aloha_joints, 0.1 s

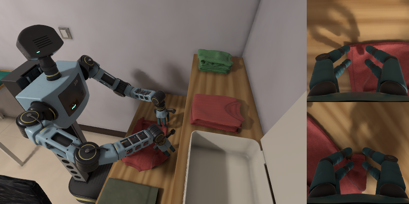R joints 74 21 -88 65 -102 60 -90, 614 -64 60, 24 24 -94, 71 -71 0, 21, tips 18 -20 130, 19 17 129, -19 17 129, -19 -17 129. L joints 39 11 -30 76 24 -96 110, 573 146 39, 17 -2 -99, -11 -99 0, 32, tips 18 24 131, 19 -24 131, -19 -24 131, -19 25 131. Torso joints 692. Base. Camera 663 -604 921, -15 72 -67, 99 16 -5
[0.676, 0.187, -0.532, 1.319, 0.413, -1.674, 1.922, 0.29, 0.018, 0.024, 0.131, 0.019, -0.024, 0.131, -0.019, -0.024, 0.131, -0.019, 0.025, 0.131, 1.286, 0.367, -1.535, 1.134, -1.786, 1.047, -1.578, 0.19, 0.018, -0.020, 0.130, 0.019, 0.017, 0.129, -0.019, 0.017, 0.129, -0.019, -0.017, 0.129, 0.692, 0.000, 0.000, 0.000]

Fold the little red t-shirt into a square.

[0.721, 0.160, -0.530, 1.225, 0.409, -1.633, 1.906, 0.29, 0.018, 0.025, 0.131, 0.019, -0.025, 0.131, -0.019, -0.025, 0.131, -0.019, 0.025, 0.131, 1.271, 0.349, -1.539, 1.101, -1.789, 1.028, -1.590, 0.28, 0.018, -0.024, 0.131, 0.019, 0.024, 0.131, -0.019, 0.024, 0.131, -0.019, -0.024, 0.131, 0.692, 0.000, 0.000, 0.000]
